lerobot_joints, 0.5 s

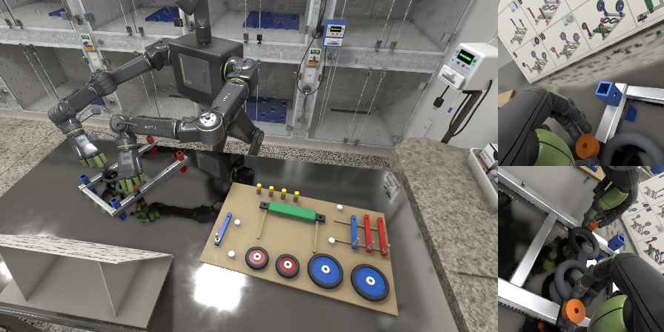R joints 71 30 -65 68 98 -70 -50, 574 -102 46, 1 5 -100, 18 98 5, 25, tips 15 27 124, 24 67 125, 6 67 125, -10 40 66, -21 39 60. L joints 79 14 -85 79 41 -104 106, 582 89 45, 3 3 -100, -69 -72 -4, 25, tips 16 -27 124, 24 -67 125, 6 -67 125, -10 -40 66, -21 -39 60. Torso joints 438. Base. Camera 870 755 725, -61 -39 -69, -54 84 1
{"right_j1.pos": 70.6, "right_j2.pos": 29.8, "right_j3.pos": -65.2, "right_j4.pos": 68.3, "right_j5.pos": 98.1, "right_j6.pos": -69.6, "right_j7.pos": -49.8, "right_grip.pos": 26, "right_thumb_x.pos": 15.0, "right_thumb_y.pos": 26.9, "right_thumb_z.pos": 124.1, "right_index_x.pos": 23.9, "right_index_y.pos": 66.7, "right_index_z.pos": 125.1, "right_middle_x.pos": 6.2, "right_middle_y.pos": 66.5, "right_middle_z.pos": 125.1, "right_ring_x.pos": -9.9, "right_ring_y.pos": 39.9, "right_ring_z.pos": 65.9, "right_little_x.pos": -21.4, "right_little_y.pos": 39.0, "right_little_z.pos": 59.6, "left_j1.pos": 79.0, "left_j2.pos": 13.9, "left_j3.pos": -84.5, "left_j4.pos": 79.3, "left_j5.pos": 41.3, "left_j6.pos": -103.7, "left_j7.pos": 106.1, "left_grip.pos": 26, "left_thumb_x.pos": 15.6, "left_thumb_y.pos": -26.7, "left_thumb_z.pos": 124.4, "left_index_x.pos": 24.0, "left_index_y.pos": -66.9, "left_index_z.pos": 125.1, "left_middle_x.pos": 6.3, "left_middle_y.pos": -66.6, "left_middle_z.pos": 124.8, "left_ring_x.pos": -10.0, "left_ring_y.pos": -40.1, "left_ring_z.pos": 66.1, "left_little_x.pos": -21.1, "left_little_y.pos": -38.9, "left_little_z.pos": 59.9, "t1.pos": 437.7, "forward.pos": 0.0, "left.pos": 0.0, "turn_left.pos": 0.0}

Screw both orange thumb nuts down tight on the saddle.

{"right_j1.pos": 70.4, "right_j2.pos": 30.5, "right_j3.pos": -65.5, "right_j4.pos": 70.1, "right_j5.pos": 96.8, "right_j6.pos": -68.2, "right_j7.pos": -46.3, "right_grip.pos": 6, "right_thumb_x.pos": 16.1, "right_thumb_y.pos": 41.6, "right_thumb_z.pos": 120.6, "right_index_x.pos": 22.9, "right_index_y.pos": 59.4, "right_index_z.pos": 123.8, "right_middle_x.pos": 6.3, "right_middle_y.pos": 58.9, "right_middle_z.pos": 122.7, "right_ring_x.pos": -9.9, "right_ring_y.pos": 39.9, "right_ring_z.pos": 62.9, "right_little_x.pos": -20.4, "right_little_y.pos": 39.0, "right_little_z.pos": 56.6, "left_j1.pos": 79.0, "left_j2.pos": 14.9, "left_j3.pos": -84.7, "left_j4.pos": 80.7, "left_j5.pos": 41.2, "left_j6.pos": -102.4, "left_j7.pos": 104.3, "left_grip.pos": 6, "left_thumb_x.pos": 16.6, "left_thumb_y.pos": -42.3, "left_thumb_z.pos": 120.1, "left_index_x.pos": 22.9, "left_index_y.pos": -59.1, "left_index_z.pos": 123.5, "left_middle_x.pos": 6.3, "left_middle_y.pos": -59.6, "left_middle_z.pos": 122.8, "left_ring_x.pos": -10.0, "left_ring_y.pos": -40.1, "left_ring_z.pos": 63.1, "left_little_x.pos": -20.6, "left_little_y.pos": -38.9, "left_little_z.pos": 56.8, "t1.pos": 437.7, "forward.pos": 0.0, "left.pos": 0.0, "turn_left.pos": 0.0}
